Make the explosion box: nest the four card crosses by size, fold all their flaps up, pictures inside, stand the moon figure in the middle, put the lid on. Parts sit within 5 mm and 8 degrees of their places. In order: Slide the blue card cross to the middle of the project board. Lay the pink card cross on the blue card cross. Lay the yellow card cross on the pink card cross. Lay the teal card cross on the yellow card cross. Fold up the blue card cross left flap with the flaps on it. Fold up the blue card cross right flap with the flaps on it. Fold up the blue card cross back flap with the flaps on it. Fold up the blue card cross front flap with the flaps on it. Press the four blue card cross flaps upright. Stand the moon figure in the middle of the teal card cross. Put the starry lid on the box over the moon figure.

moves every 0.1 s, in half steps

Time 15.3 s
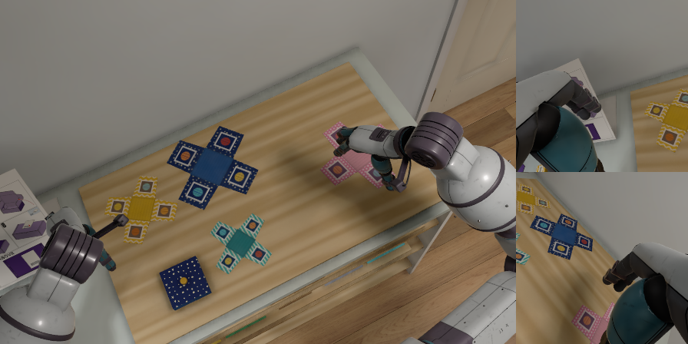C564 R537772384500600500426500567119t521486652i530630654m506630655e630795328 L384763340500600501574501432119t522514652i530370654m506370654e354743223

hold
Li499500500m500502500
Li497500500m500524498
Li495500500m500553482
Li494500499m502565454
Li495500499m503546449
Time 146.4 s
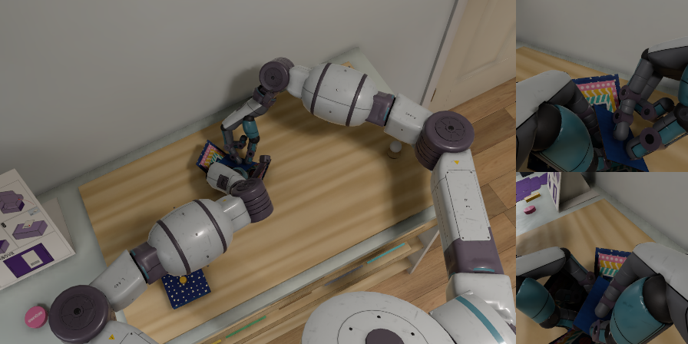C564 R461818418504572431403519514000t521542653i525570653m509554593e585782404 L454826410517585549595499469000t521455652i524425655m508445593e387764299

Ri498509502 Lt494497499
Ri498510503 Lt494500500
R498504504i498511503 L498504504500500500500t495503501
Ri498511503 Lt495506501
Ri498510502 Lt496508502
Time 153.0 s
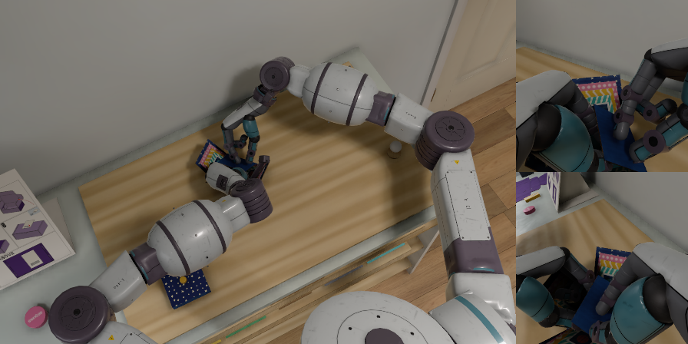C564 R461818418504572430403519515002t521542653i524575655m509554593e585782404 L454826410517585550595499469002t521459653i524426654m509446592e387764299

R499498508504500498500 Lt490504501i500500501
R503486520510500497500
R506476532518500493500
R509474539525498490500i499502500 L500522504494500504500
R511480543527498490500i499498499 L502520506482500507500t491505500i500499500
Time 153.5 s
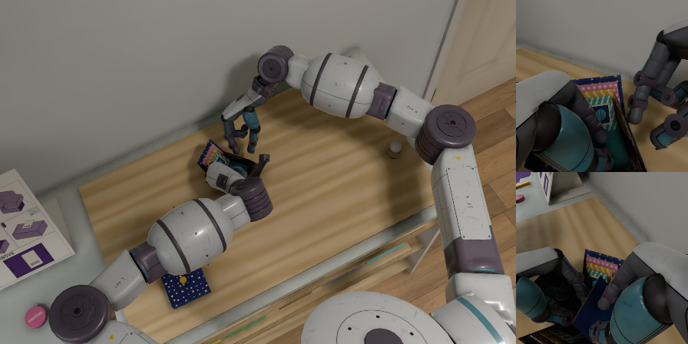C564 R463813425508581441404522517007t521542653i522584657m509554593e585776404 L454825410517586548595499469002t521458654i524426655m509446592e387764300

R513488545525500492500t501498500 L503518512467500512500e535472548
R515486549518500495500t500495500i500498499 L503518514461500515500e542466557
R515476547t500492500i500501499e494472500 L503516512461502515500e544470557
R508468533502500498500t500490500i500505499 L501508508473502510500t493505500e530480536
R501460520t500489500i499508499 L498492502
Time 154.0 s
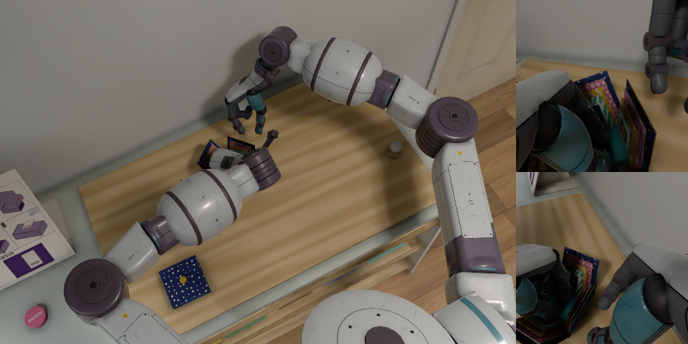C564 R467807435510586450405523519015t521534653i523583655m509554593e584768404 L455825412509597523595499468002t518458653i524425655m509446592e396756310

R499476508t500489500i499510500 L495460490498500504500t495505500
Rt500489500i499511500 L493426482t500502500e493462484
Rt500492500e498498500 L493408478t506497500e494450476
R504500500500502500500 L491414479500502500500t507497500i500499500e490456471
R510504499500514504500 L485448481504512498500t505501500i499496500e477480458
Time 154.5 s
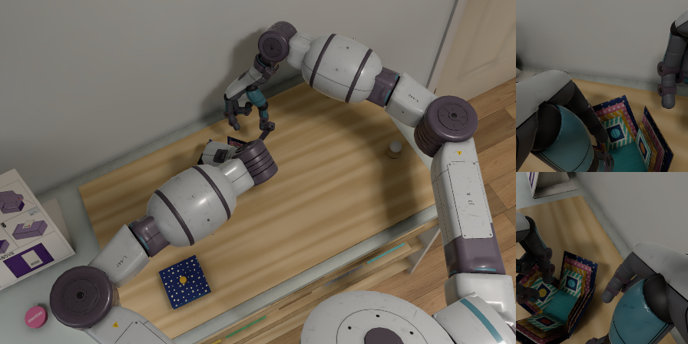C564 R467804436511586450405523520035t521520653i522597655m509554593e583767404 L453808408508597523595500468005t519461654i524425655m509446592e394747306

R518506495499528508500 L477484482508522495500t502506500i499493500e458508439
R525502492499536512500 L473500482512530493500t501509500i499490500e449522424
R525500490499536512500 L473500482513532491500t501510500i499489500e449524419
R527502490499536512500 L471502484513530491500t500511499i498489499e451528417
R525504490501536512500 L469502488513530491500t500511499i499489499e457530419
